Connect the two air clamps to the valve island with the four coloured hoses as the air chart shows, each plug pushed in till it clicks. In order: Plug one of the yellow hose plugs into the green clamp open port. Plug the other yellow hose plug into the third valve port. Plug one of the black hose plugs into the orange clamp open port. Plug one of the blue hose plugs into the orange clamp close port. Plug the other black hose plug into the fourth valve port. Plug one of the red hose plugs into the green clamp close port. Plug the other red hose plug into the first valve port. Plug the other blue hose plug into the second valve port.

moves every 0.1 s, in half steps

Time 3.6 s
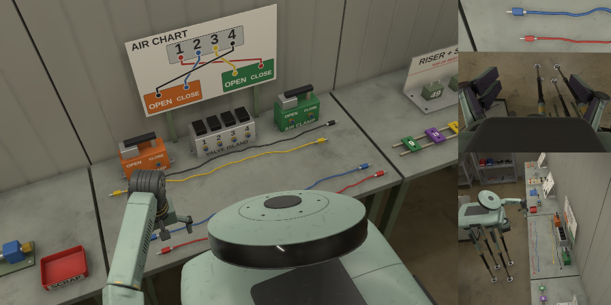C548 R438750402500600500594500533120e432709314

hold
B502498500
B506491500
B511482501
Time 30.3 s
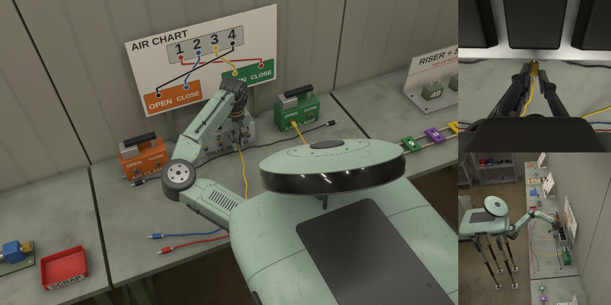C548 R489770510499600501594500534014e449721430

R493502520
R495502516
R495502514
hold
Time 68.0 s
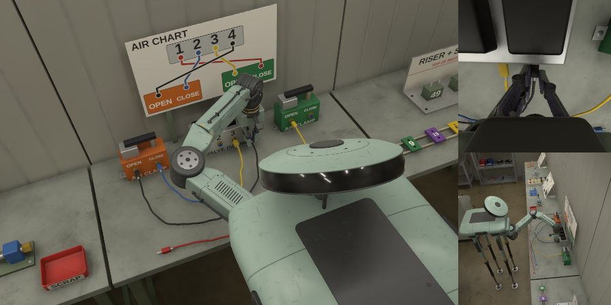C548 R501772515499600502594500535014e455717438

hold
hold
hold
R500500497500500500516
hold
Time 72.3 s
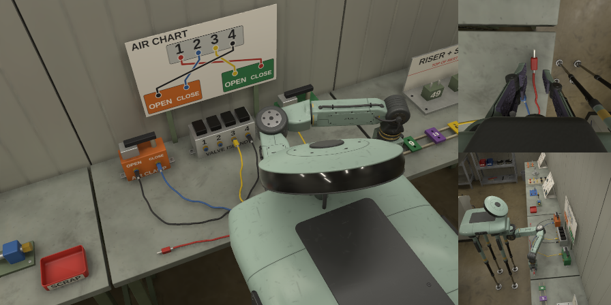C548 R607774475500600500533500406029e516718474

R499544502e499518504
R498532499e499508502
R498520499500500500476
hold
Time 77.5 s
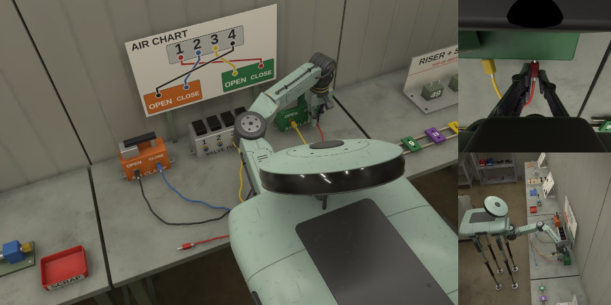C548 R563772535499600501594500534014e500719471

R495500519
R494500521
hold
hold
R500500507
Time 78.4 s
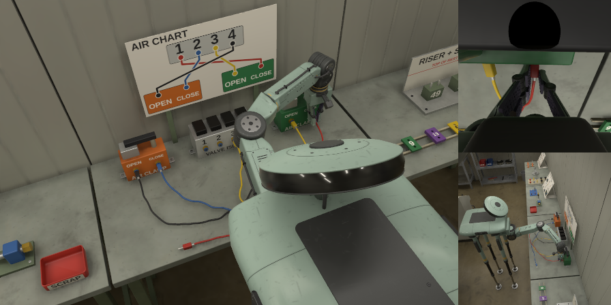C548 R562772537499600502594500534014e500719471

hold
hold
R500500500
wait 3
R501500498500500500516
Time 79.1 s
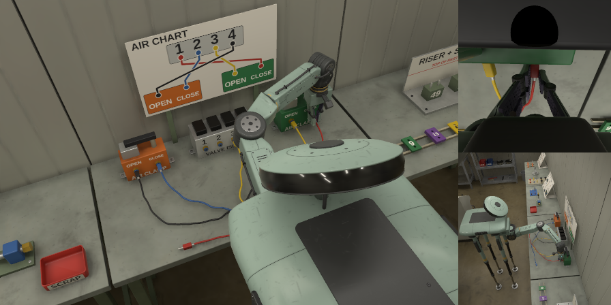C548 R562772537499600503594500534014e500719471

hold
hold
hold
R499500502
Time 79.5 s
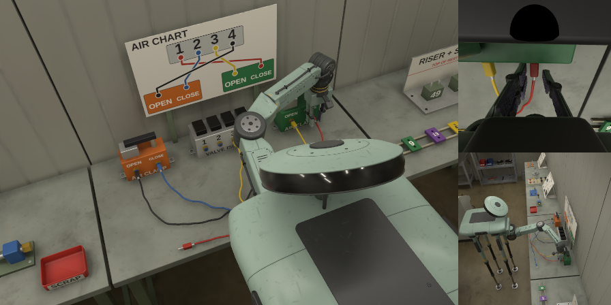C548 R562772536499600503594500534030e500719471

hold
hold
hold
R501490496
R501478488
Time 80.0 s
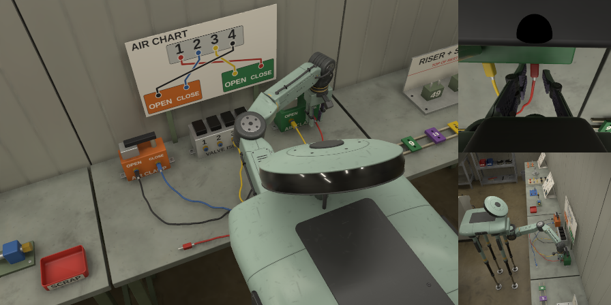C548 R562771536499600502594500534030e499719471

R494466478498496499500
R484460465496492499500
R462464448496484499500
R441474432498478499500e421474458
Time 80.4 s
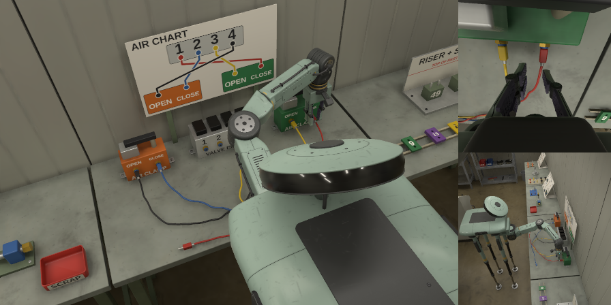C548 R559763529500600501592500540030e493715467

R420486417498470499500e402472441
R412496411498468499500e398478430
R406502406497466500500e396484419
R404502405497464500500e402486411
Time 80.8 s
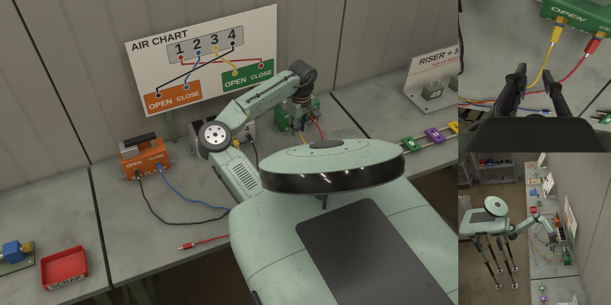C548 R541762511500600502580499560030e472710452

R404502405497464500500e410488404
R404502405497464500500e411512402
R407502407496466499500e419532405
R404504405496464499500
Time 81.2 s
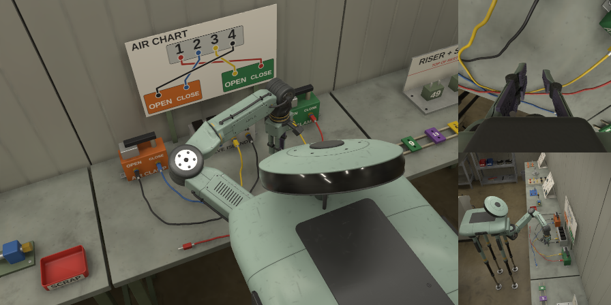C548 R521762490500600501562499578030e453712431

R407502407497464500500
R406502406497464500500
R405502407497466500500e459500356
R403502406497466500500e473496347
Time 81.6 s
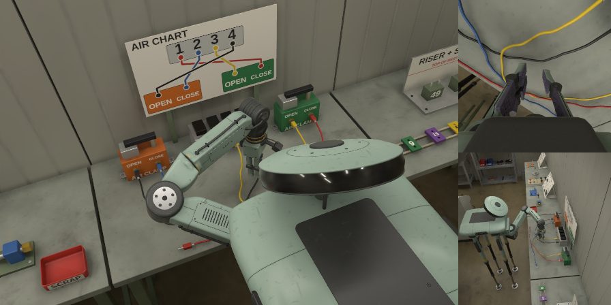C548 R501763470500600501540499592030e441714403

R407500407497466500500e485506351
R406502406497464500500e494522350
R405502407497464500500e506528356
R404502405499464502500e521526353
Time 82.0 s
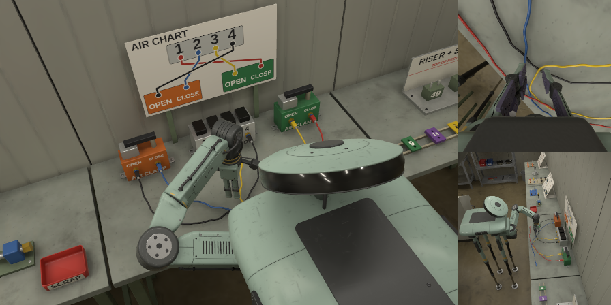C548 R482763450500600501515499599030e440718372

R404502405500466500500e539518356
R405502407498466499500e557496362
R409506411497466500500e565486378
R417510417499468502500e560498405
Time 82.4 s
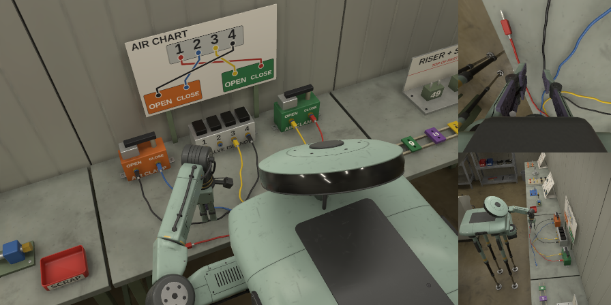C548 R462764431501600501490499600030e451719342

R427516427499474502500
R442518444499480502500
R459514461499486502500
R475510476499490502500
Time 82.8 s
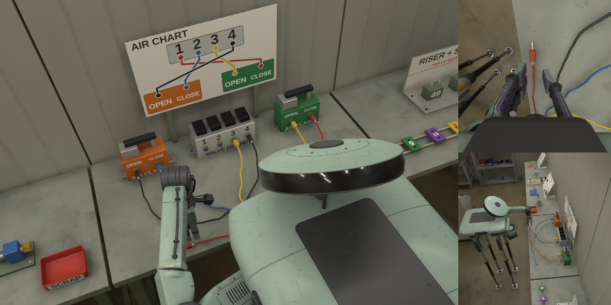C548 R450767418500600501475499597030e459724330

R487504490
hold
R500500500
hold
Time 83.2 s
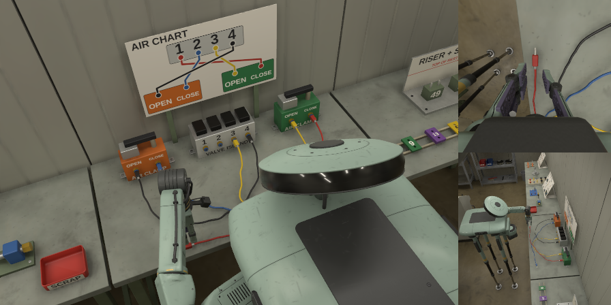C548 R448767417500600500473500596030e460724329

R500502500
R499510502
R500522503
R500538503
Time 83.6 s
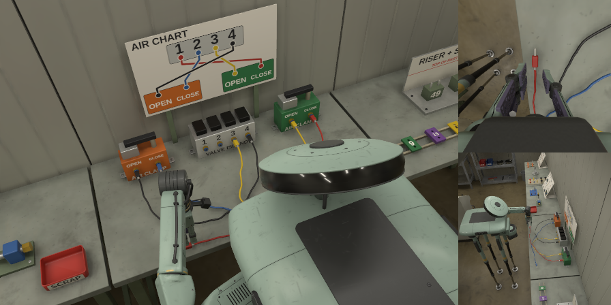C548 R448770417500600500473500596030e459725329

R502548501498500499494
R499550502e498516496
R499542502
R500530500
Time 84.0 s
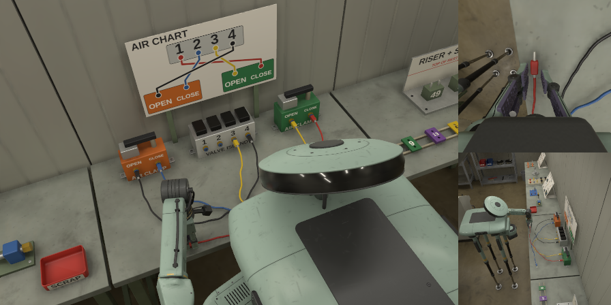C548 R448780417500600499473501596024e459729328

R500520500502500501476
hold
hold
hold
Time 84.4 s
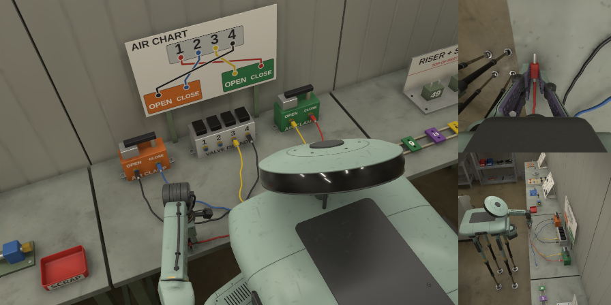C548 R448782417500600500473500596014e459731328

hold
hold
hold
hold
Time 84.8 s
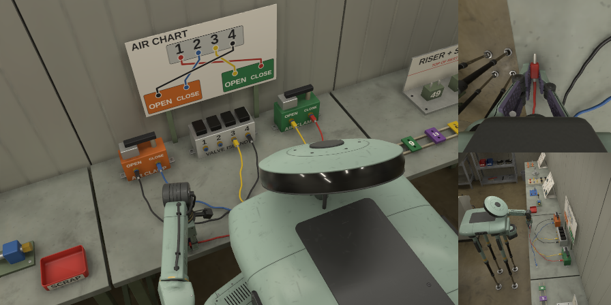C548 R448782417500600500473500596014e459731328

R500490500
R500474500500504500500
R500454500500508500500
R502438507500512500500
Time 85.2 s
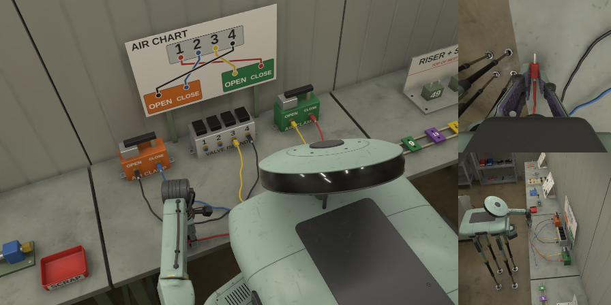C548 R448777417500600500475500597014e459729328

R507434523500522500500
R513440545500536500500e479448544
R521460571500550500500e470438565
R528482592501560498500e455464586
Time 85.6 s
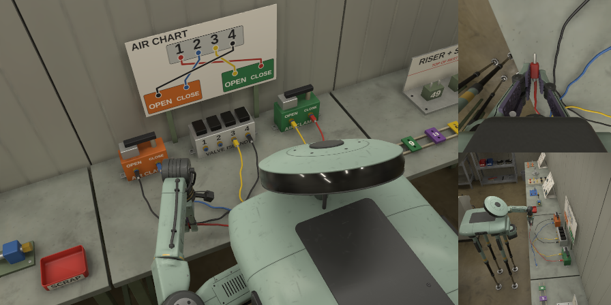C548 R451765426499600500500500600014e455719337

R535496609503568500500e442492606
R534502617503570500500e442504619
R536504618503570502500e451506624
R536504618503572502500e462508627
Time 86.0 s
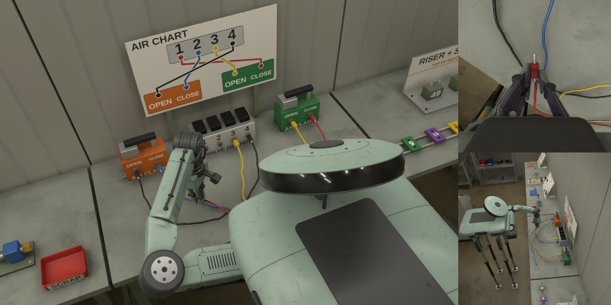C548 R458764450500600501549499587014e443718362

R537504616503572502500e472512627
R536506618503570502500e482512627
R530512616503564502500e491514621
R521518609503554502500e499516607
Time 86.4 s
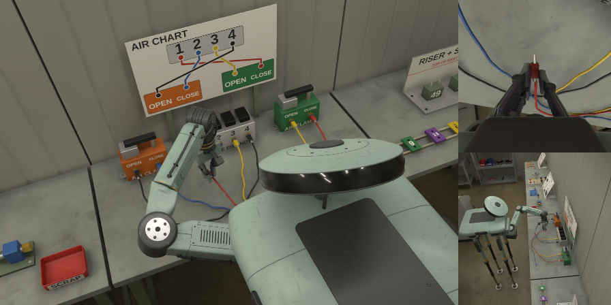C548 R466766475499600502585500552014e438720390

R507526590502538501500e503518585
R498528576502522501500e505518566
R490524556503510500500e505516544
R487518540
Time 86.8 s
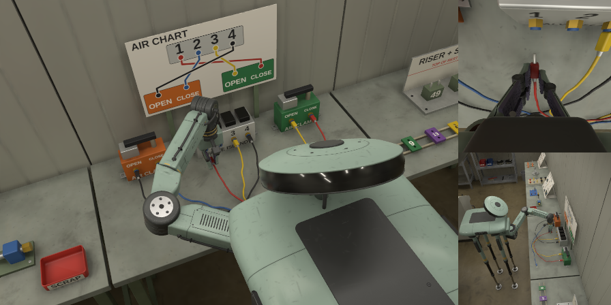C548 R466771492500600502594500534014e439723405

R489508524
R494502515
hold
R496500502
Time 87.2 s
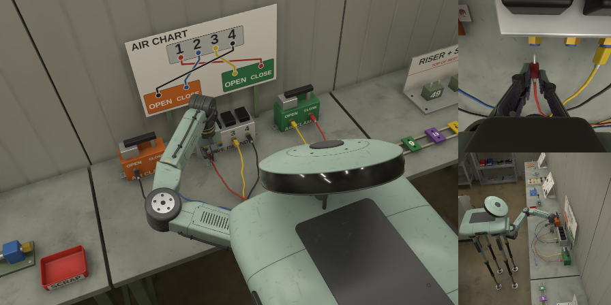C548 R465772496500600503594499534014e440724408

hold
R499500502
hold
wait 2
R500500503
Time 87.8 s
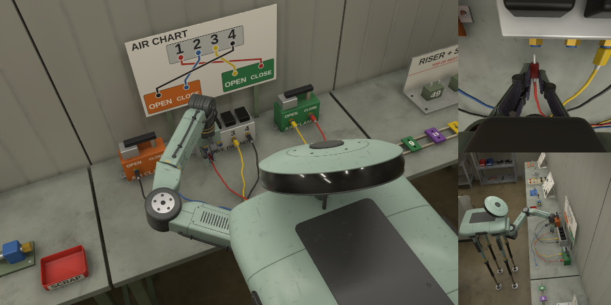C548 R464772496500600503594499534014e440724408

R500500507
R498500509
R497500510499500502500
R499500512
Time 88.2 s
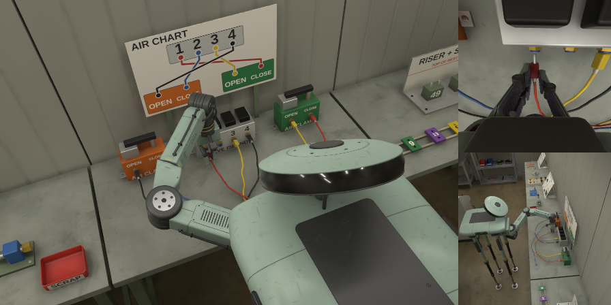C548 R464772498499600502594500534014e440724410

R499500512
R496500512
R494498511
R496500512
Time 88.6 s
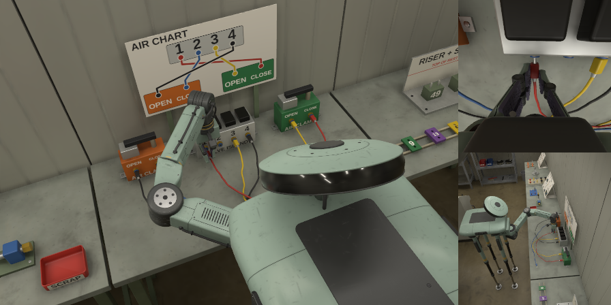C548 R463772500499600502594500534014e441724412

R495500514
R495500514
R495500514
R494500518
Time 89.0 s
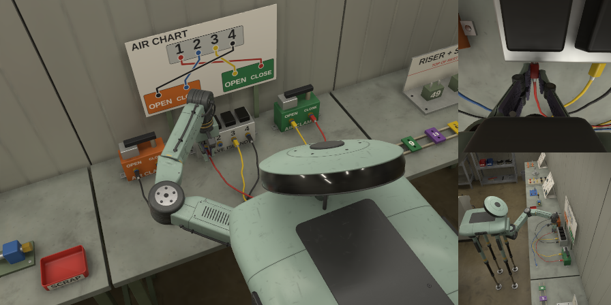C548 R463772501499600501594500534014e441724414

R494500521
R494502518
hold
hold
R497502508
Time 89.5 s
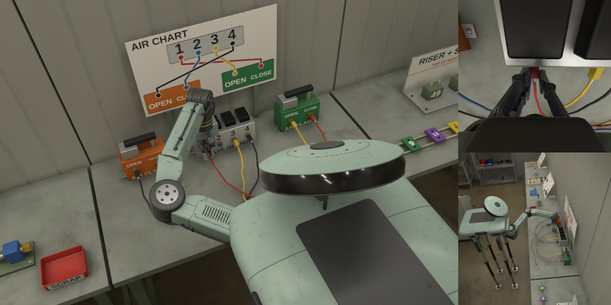C548 R462772502499600500594500534014e442724416

R500502503e497496488
R501500498e497494488
R502500497
hold
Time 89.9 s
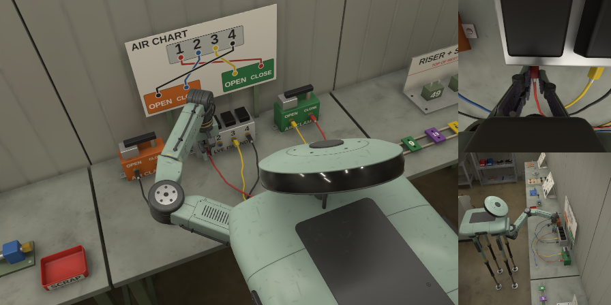C548 R462772502499600502594500534014e441724414

hold
hold
R500500500500500500500
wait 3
R501500498500500500516
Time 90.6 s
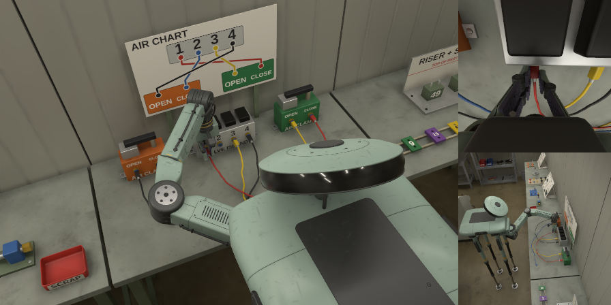C548 R462772502499600502594500534014e441724414

hold
hold
hold
hold
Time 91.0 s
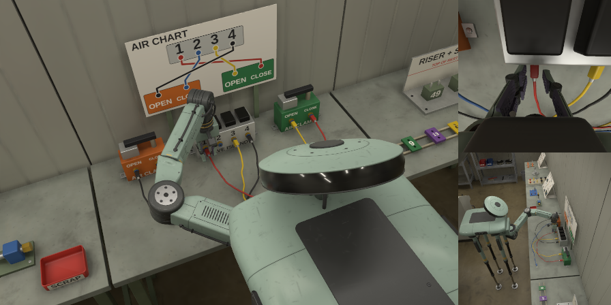C548 R462772502499600502594500534030e441724414

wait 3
R501490496
R504478491498500499500
R516466485498504499500
R533460483498510499500
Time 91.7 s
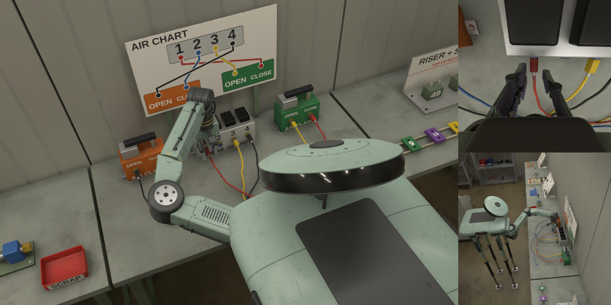C548 R464768500499600502594500533030e441722413

R560462478496520499500
R585472474496530499500e509480512
R608486474498536499500e509484514
R625496472500542500500e512492527
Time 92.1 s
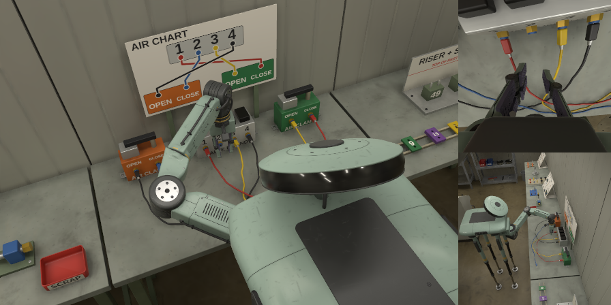C548 R481762495500600500599500514030e443718415

R632502472498544499500e515498539
R631502474498544499500e521498551
R628502474498544499500e526496558
R629502472500546497500e533496563
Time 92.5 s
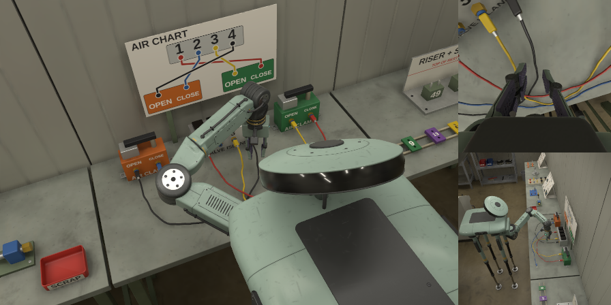C548 R508762490499600500598501482030e448717425

R629502472500544497500e541494569
R628502474498544499500e550490573
R628502474500544500500
R632502472501546498500
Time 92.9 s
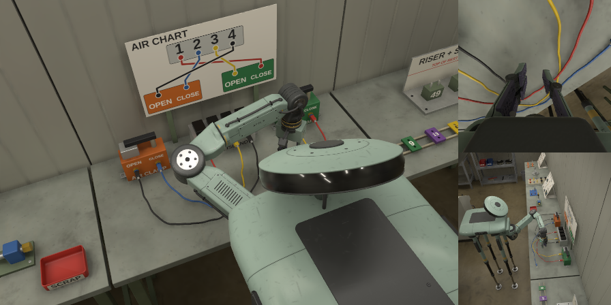C548 R536762484499600500587501451030e458715441

R629502472500544497500
R629504472498544499500e586492578
R625508474498542499500e592490570
R614510476501540498500
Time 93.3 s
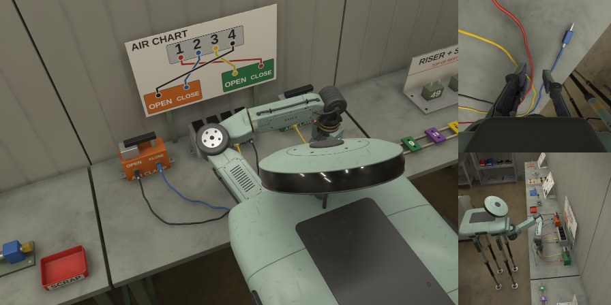C548 R563763478499600500567500426030e476713457

R597514478501534498500
R579516482500526497500
R553514490500518497500
R532510494501512498500
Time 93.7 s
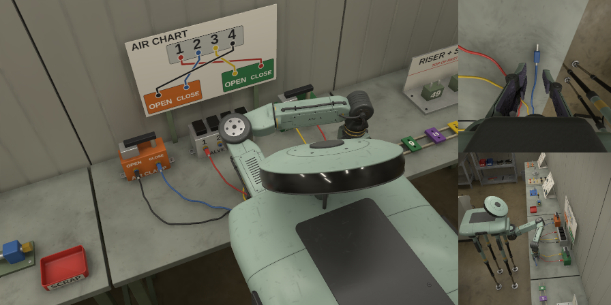C548 R580766475500600500550500414030e491715466

R514504498
hold
hold
hold
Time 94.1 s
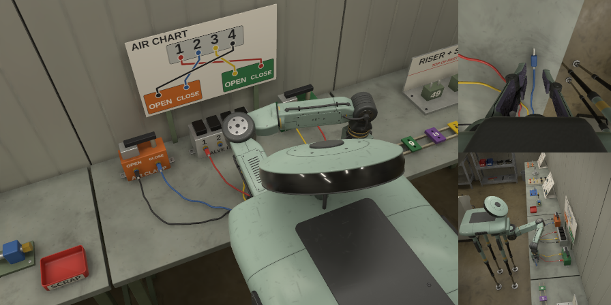C548 R582767474500600501549500413030e492715467

hold
R500510500e498498499
R497524500
R497540500
